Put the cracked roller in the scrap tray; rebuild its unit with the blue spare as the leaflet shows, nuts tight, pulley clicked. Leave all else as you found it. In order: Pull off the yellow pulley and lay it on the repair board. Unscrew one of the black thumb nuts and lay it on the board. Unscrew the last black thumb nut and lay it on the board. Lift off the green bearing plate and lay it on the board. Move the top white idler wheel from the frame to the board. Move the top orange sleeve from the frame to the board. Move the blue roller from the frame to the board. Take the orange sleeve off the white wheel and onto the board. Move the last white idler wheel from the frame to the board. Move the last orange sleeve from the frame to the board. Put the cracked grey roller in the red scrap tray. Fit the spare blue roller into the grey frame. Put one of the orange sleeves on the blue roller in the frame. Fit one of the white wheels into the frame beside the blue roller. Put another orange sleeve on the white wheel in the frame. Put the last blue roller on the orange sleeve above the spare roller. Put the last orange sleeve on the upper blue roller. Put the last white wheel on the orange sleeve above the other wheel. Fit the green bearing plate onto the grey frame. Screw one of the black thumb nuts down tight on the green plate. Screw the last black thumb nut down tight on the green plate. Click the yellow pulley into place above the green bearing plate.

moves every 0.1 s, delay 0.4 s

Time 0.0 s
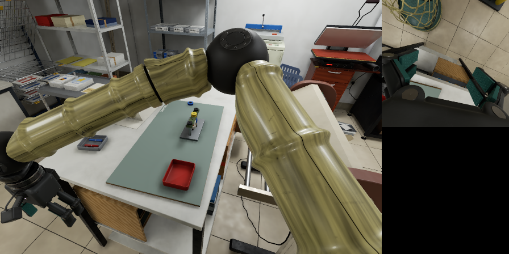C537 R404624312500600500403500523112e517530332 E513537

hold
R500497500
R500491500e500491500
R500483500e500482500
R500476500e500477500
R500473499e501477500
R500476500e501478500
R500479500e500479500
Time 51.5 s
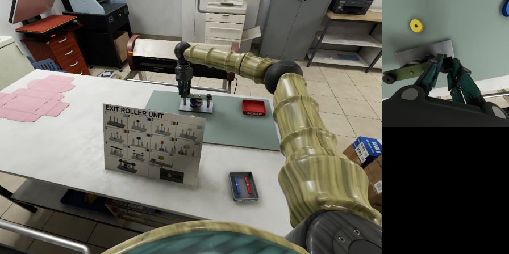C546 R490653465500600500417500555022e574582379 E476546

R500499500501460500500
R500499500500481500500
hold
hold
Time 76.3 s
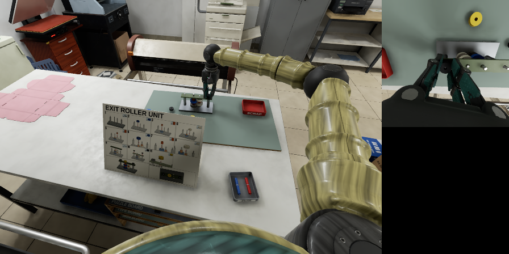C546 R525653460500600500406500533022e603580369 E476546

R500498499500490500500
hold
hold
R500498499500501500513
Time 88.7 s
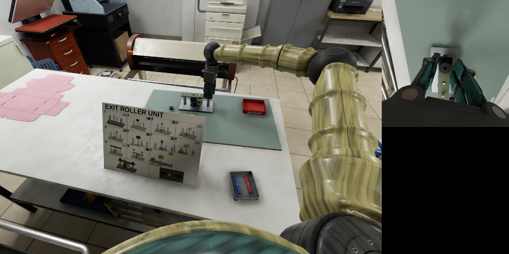C546 R525652460500600500462500408035e601568370 E476546

R500500499500496500500
R500499499500478500500
R500499499500459500500
R500499499500450500500
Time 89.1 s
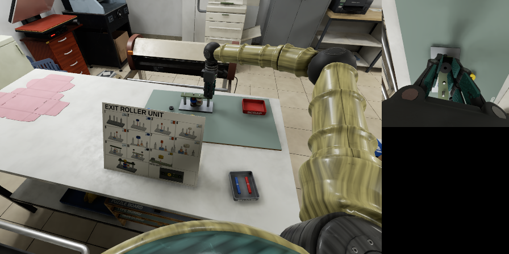C546 R525652460500600500462500408022e600568370 E476546

R500499499500449500500e502504499
R500499499500449500500
R500499499500449500500
R500499499500449500500
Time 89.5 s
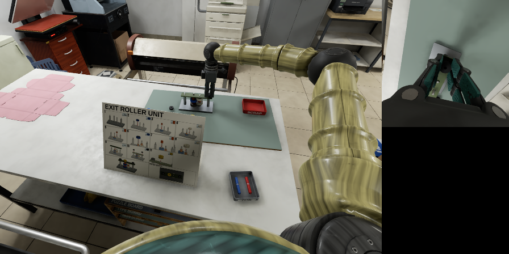C546 R525652460500600500503500400022e601568370 E476546

R500499499500448500500e502504499
R500499499500448500500
R500499499500449501500
R500499499500449501500
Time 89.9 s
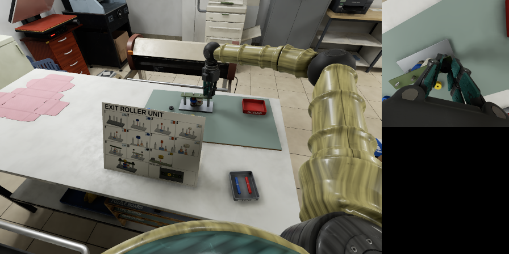C546 R525652460500600500572500431022e601569370 E476546

R500499499500448500500
R500499499500448500500e501504500
R500499499500449500500
R500499499500449500500
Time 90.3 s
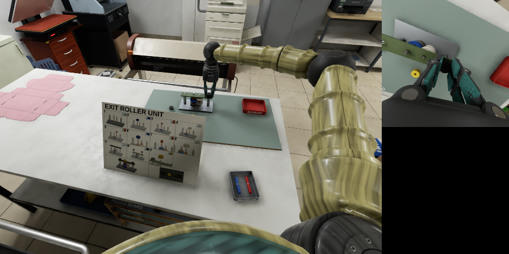C546 R525651460500600500600500502022e601570370 E476546

R500499499500448500500
R500499499500448500500e500504501
R500499499500449500500
R500499499500449500500
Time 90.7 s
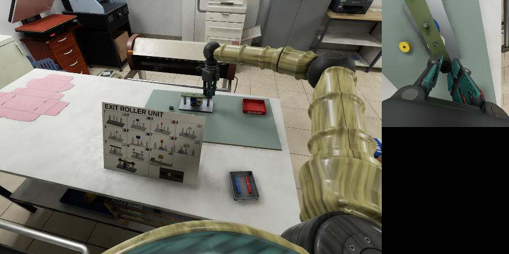C546 R525651460500600500569500572022e601571369 E476546

R500499499500448500500
R500499499500448500500
R500499499500449500500e501505500
R500499499500449499500
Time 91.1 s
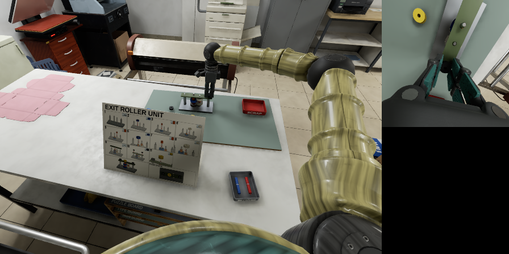C546 R525652460500600500498500600022e602573369 E476546

R500499499500448500500
R500499499500448500500
R500499499500449499500
R500499499500449499500e500504500
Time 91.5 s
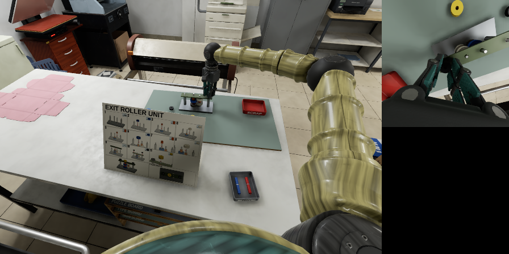C546 R525652459500600500428500569022e602574369 E476546

R500499499500452500500
R500499499500470500500
hold
R500499499500498499500
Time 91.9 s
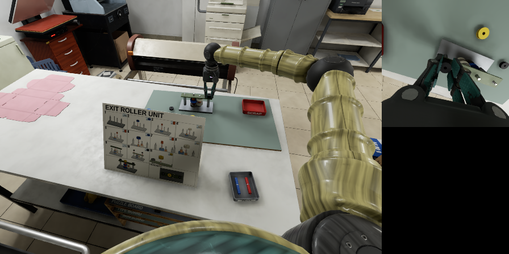C546 R525652460500600500400500498022e602574369 E476546

hold
hold
R500499499500501500513
hold
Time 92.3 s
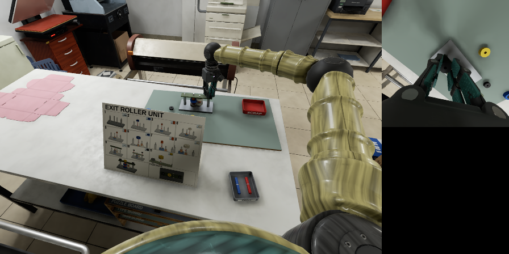C546 R525652460500600500407500463022e602575369 E476546

hold
hold
R498499500500503499500
R499499500500521499500
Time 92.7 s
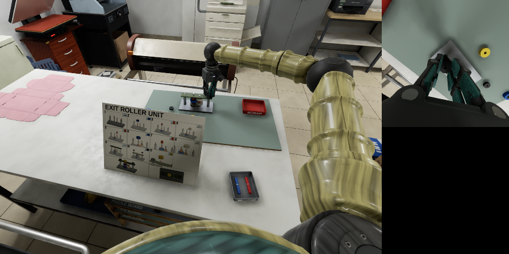C546 R525652460499600500407499463027e602575369 E476546

R499499499500541500500
R500499499501550500500
R500499499500552500500
R499500499500552500500e500501500
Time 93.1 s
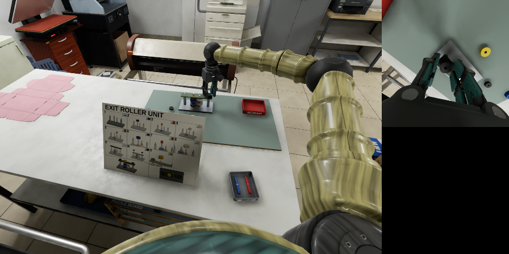C546 R525652460500600500405500468035e602575369 E476546

R499500500500552500500
R499500500500551500500
R499498500500551500500
R499499499500552500500
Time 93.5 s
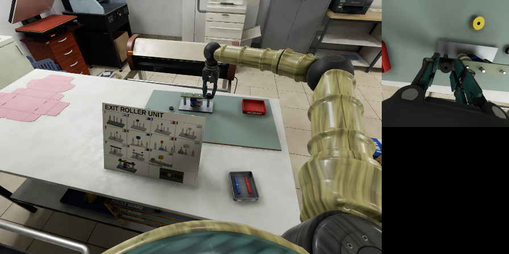C546 R525652460500600500409500542035e602574369 E476546

R500499499500552500500e501502500
R500500499500551500500
R500500499500551500500
R499500499500552500500
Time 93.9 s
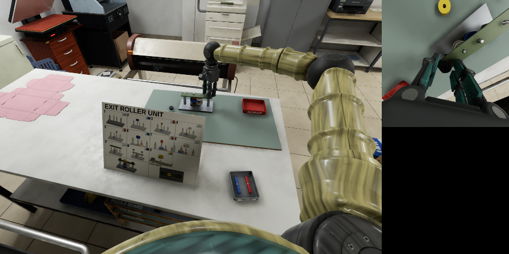C546 R525651460500600500465500594035e601572370 E476546

R499499499500552500500
R499499499500551499500
R500499499500551499500e500501500
R500500500500552500500
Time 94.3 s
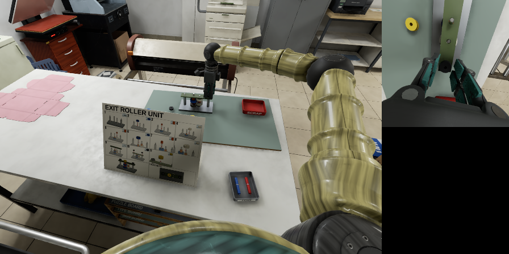C546 R525652460500600500541500591035e601573369 E476546

R500500500500552500500
R499499499501551500500
R499499499501551500500
R499499499500552500500
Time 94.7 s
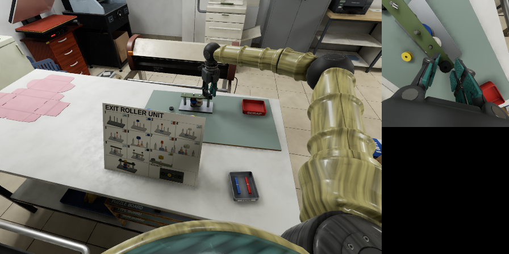C546 R525653460500600500594500535035e601573370 E476546

R499499500500552500500
R500500500500551500500e500501500
R500499499500551500500
R500499499500552500500
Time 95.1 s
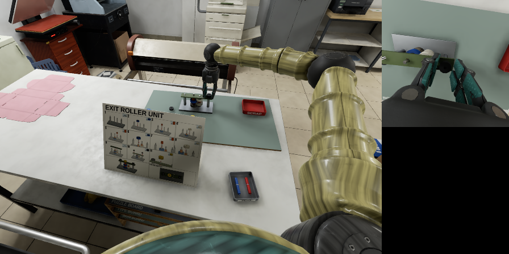C546 R525653460500600500591500458035e602572370 E476546

R499498499500552500500
R499500499500551500500
R499500499500548500500
R499499500500530500500
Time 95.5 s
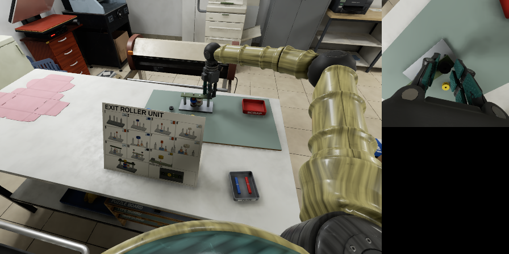C546 R525652460500600500535500406035e601570369 E476546

R500499500
hold
R499500499500500500500
hold
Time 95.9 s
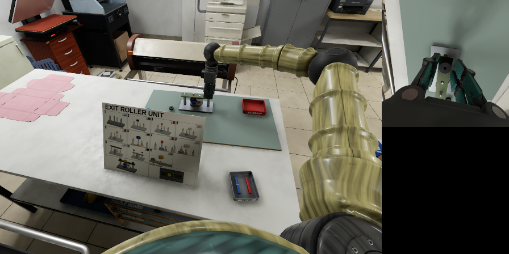C546 R525652460500600500464500407035e601568370 E476546

R499499499500500500465
hold
hold
hold
R500499499500496500500e501504500
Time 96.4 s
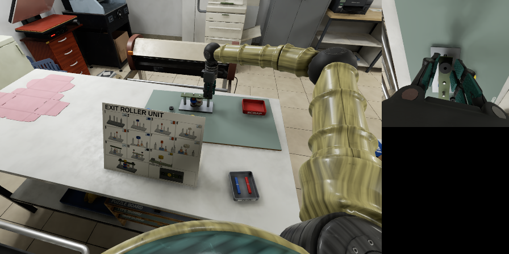C546 R525652460500600500461500408035e601568370 E476546

R500499499500478500500e501504500
R500499499500459500500
R500499499500450500500
R499499499500449500500
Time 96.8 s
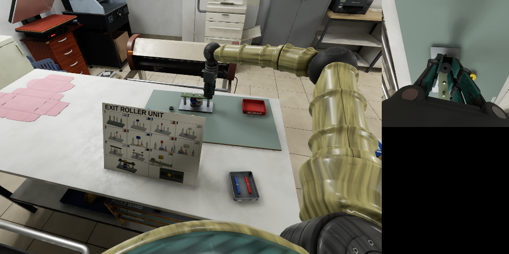C546 R525652460500600500462500408022e601568370 E476546

R499499499500449500500e501506500
R499499499500448500500
R500499499500448500500
R500499499500448500500
